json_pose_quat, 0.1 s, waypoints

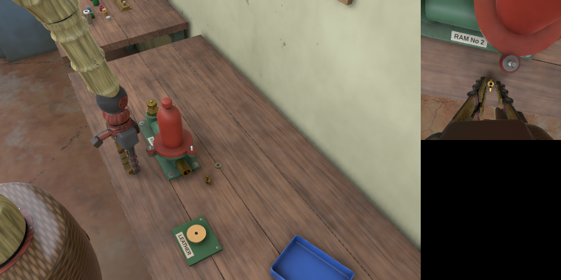R 447 92 37, 0 -1 -100, -10 -99 1, 23. Camera 100 -603 902, 49 48 -72, 67 -74 -3
{"arm": {"position": [0.447, 0.092, 0.037], "rotation": [0.003, 0.999, -0.050, 0.002], "gripper": 0.023}}

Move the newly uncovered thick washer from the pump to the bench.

{"arm": {"position": [0.455, 0.087, 0.124], "rotation": [0.000, 1.000, -0.006, 0.000], "gripper": 0.029}}
